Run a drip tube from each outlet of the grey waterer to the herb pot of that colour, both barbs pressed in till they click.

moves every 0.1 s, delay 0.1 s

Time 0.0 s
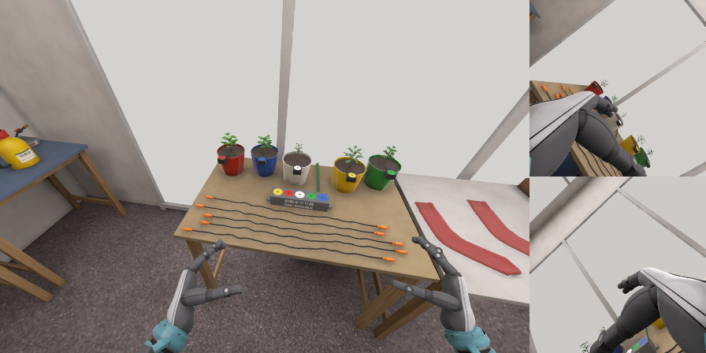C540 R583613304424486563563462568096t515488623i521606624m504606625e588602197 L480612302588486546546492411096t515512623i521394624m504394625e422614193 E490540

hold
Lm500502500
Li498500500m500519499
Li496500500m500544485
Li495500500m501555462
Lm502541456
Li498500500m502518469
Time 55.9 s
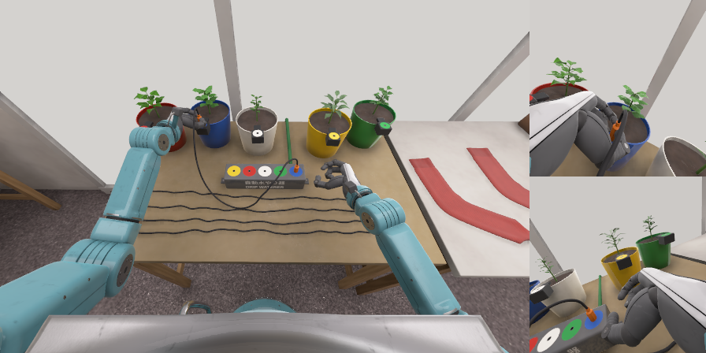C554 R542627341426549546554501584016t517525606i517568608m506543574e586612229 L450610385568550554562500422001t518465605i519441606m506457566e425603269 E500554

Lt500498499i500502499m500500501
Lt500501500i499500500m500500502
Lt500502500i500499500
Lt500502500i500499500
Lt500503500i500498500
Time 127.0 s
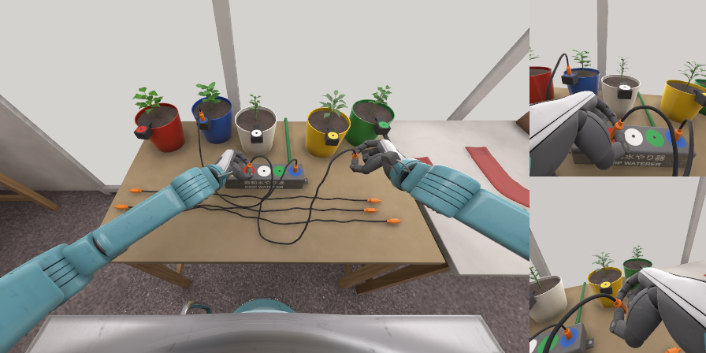C554 R557603337439566544555496583000t512536604i520558607m506545562e626577245 L492623343571566525532501405001t517465606i518442608m506455562e408600263 E500554

R494499505504503510500t504503500i500494496 L509508504503499490500
R497499503502502505500 L504505501502499495500t502491496i502511493
R499500501501501502500 Lt502495498i501507495
L500501500t502496499i501506496
hold
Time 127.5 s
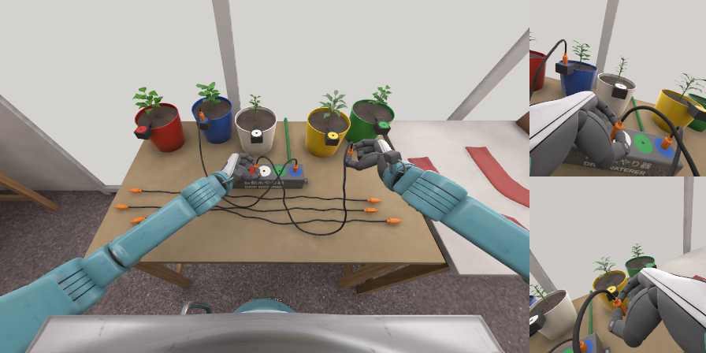C554 R555602339432555550559500581002t514535605i518559608m506545562e622583243 L496625345579554529534500406002t518466606i518441607m506455562e414605258 E500554

Lt501495498
hold
hold
hold
hold
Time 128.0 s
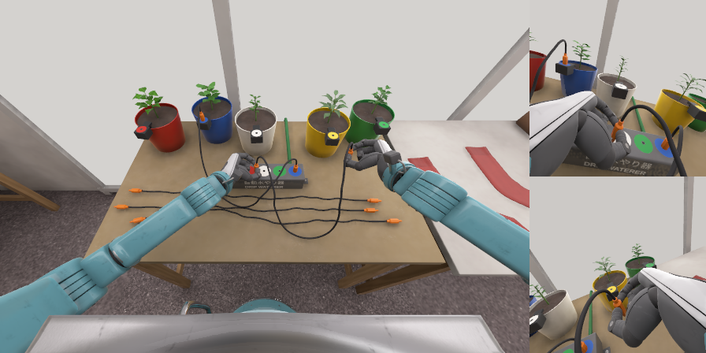C554 R555603339433555550559500581002t514535605i518559608m506545562e622583243 L496625345579554529534500406003t519466606i518441607m506455562e414605258 E500554

hold
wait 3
L504500502500500499500t500494497i501507496
L510501504501500498500t500493497
L519502507503501497500
L526504509504500496500
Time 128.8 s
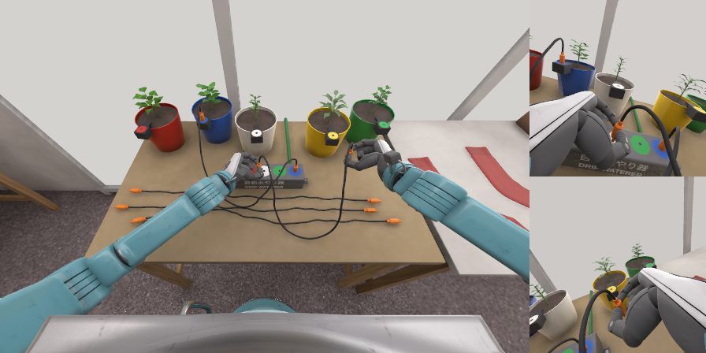C554 R555603339433555550559500581002t514535605i518559608m506545562e622583243 L499626346580553529534501406003t518466606i518441607m506455562e416606259 E500554

L529505510504500496500
L529506510504500496500t501492497i502508495e530505504
L524506509503500497500t501493498i502507496
L518507507502500498500
L511507504
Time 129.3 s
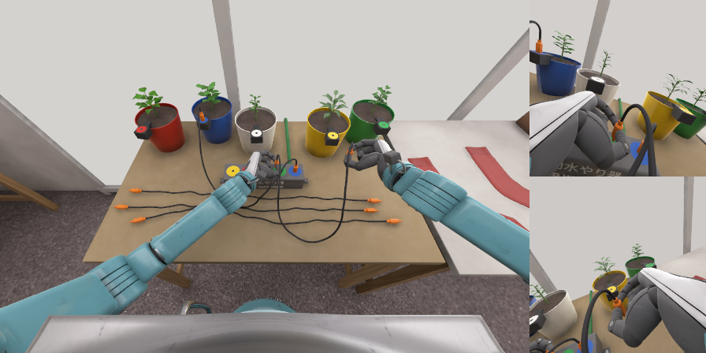C554 R555603339433555550559500581002t514535605i518559608m506545562e622583243 L513628351583545532533505406003t518466606i519441607m506455562e430609260 E500554

L506506502
L502506501
L500506500
L499507499
L500507500501501501500
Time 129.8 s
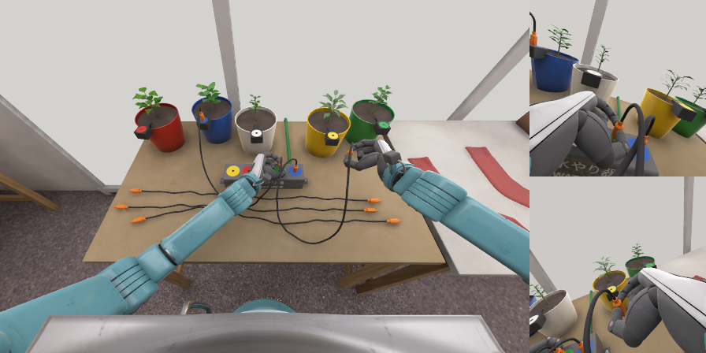C554 R555603339433555550559500581002t515535605i518559608m506545562e622583243 L516631352584544532534505406003t518466606i520441607m506455562e435610260 E500554

L500509500502508501500t501493496i501509495
L499510500502513501500t501491495i501510494
L497509501501510501500t500489495i501512493
Lt499488495i501513493
Lt499486494i502514492
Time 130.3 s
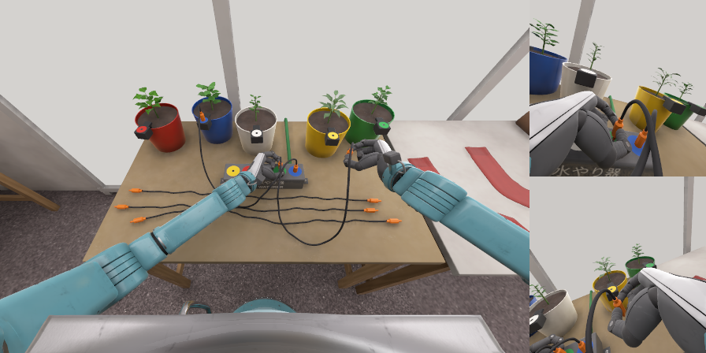C554 R555603339433555550559500581002t515535605i518559608m506545562e622583243 L516632352587544523521509403002t521465605i519441607m506455562e430606266 E500554

Lt499485493i503516490
hold
hold
hold
hold
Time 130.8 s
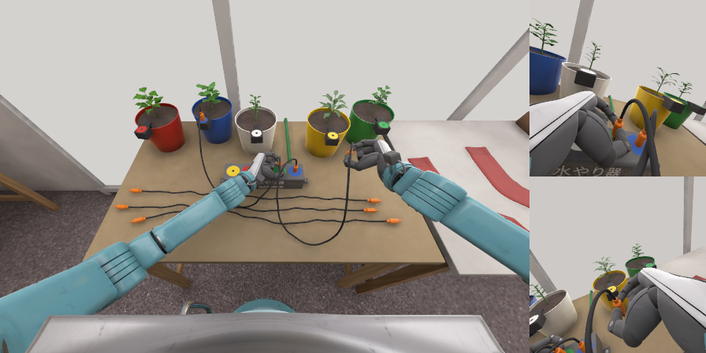C554 R555603339433555550559500581002t515535606i518559608m506545562e622583243 L516632352587544522520509403001t521465605i519441607m506455562e429606266 E500554

hold
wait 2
L499504499
L500500499499499501500
L500499498497492505500
L499500497494486508500
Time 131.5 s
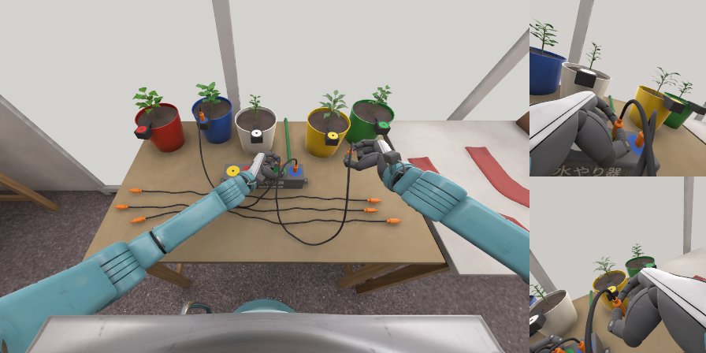C554 R555603339433555550559500581002t515535606i518559608m506545562e622583243 L516632352587545522521509403001t520465605i519441607m506455562e429606266 E500554

L499501497495489506500e512506492
L499502500498495503500
L499505501t500490496i502514492
L499507500501501500500t499493498i501511494
L499507500502508500500t499491497i501512493
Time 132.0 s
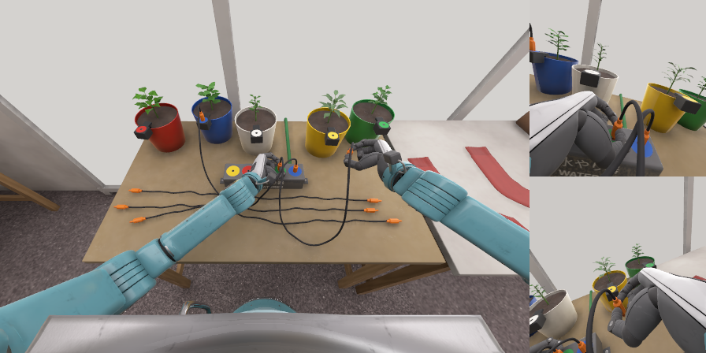C554 R555602339433555550559500581002t515535606i518559608m506545562e622583243 L516633352579553531534505406001t519465605i519441607m506455562e434608263 E500554

L498509501502514501500t500489495i503513492
L497509501501511501500t500487493i503515490
L498506500500504501500t500485492i504516489
Lt499485493
hold
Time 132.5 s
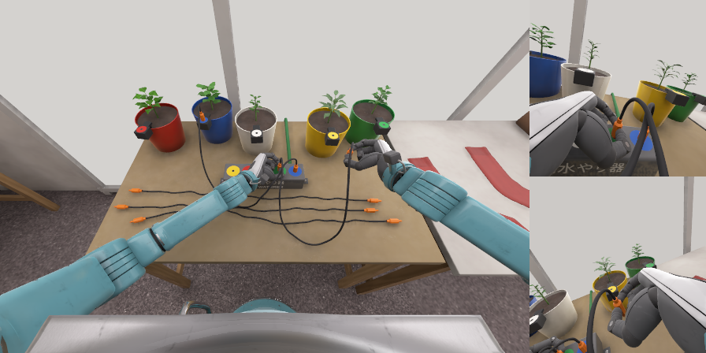C554 R555602339433555550559500581002t515535606i518559608m506545562e622583243 L516634352582552522520509402001t520465605i519442607m506455562e429605268 E500554

hold
Lt500484493i504517489
Lt500484492i504518488e495496505
Le491491511
Le490488514
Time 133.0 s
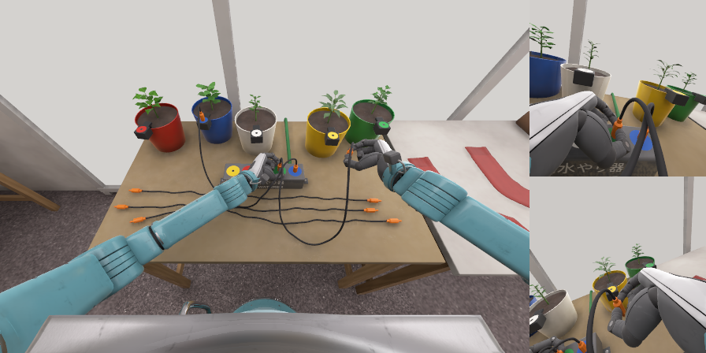C554 R555602339433555550559500581002t515535606i518559608m506545562e622583243 L516634352582553522520509402001t520465605i518442607m506455562e428604269 E500554

Le490487515
Le491486515
L498506499500499500500e494489512
L498508499502492501500e504503498
L498511499504485502500
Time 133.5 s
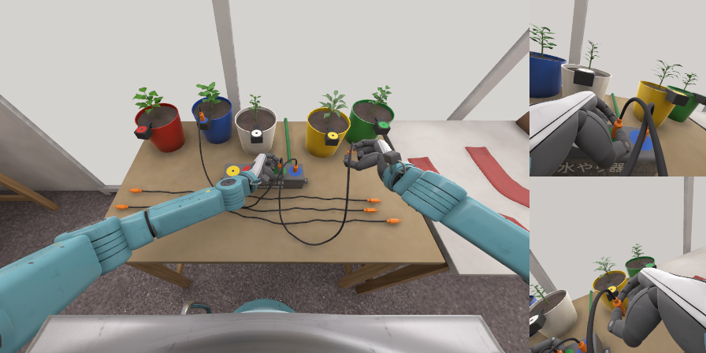C554 R555603339433555550559500581003t515535606i518559608m506545562e622583243 L516634352582552524522510403001t520465605i519442607m506455562e423597276 E500554

L499511498503482502500
L498512498502481502500
L498512499501480501500
L498512498500481501500t499483491i503517489
L498512498499488501500
